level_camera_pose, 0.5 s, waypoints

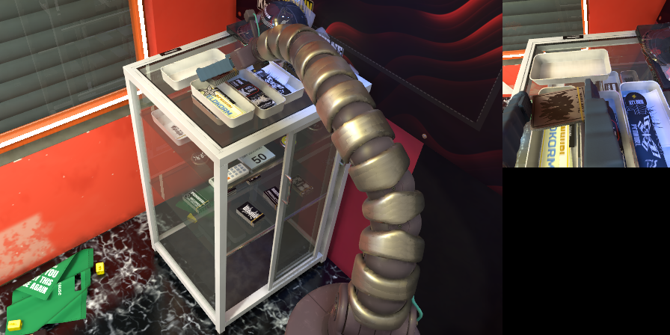R -30 801 1258, -48 61 63, 75 -8 65, 98. Camera 1417, 3 70 71, 100 -5 0
R492700565452561563575492565098

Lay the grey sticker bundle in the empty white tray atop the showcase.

R476700584456553572583494555088
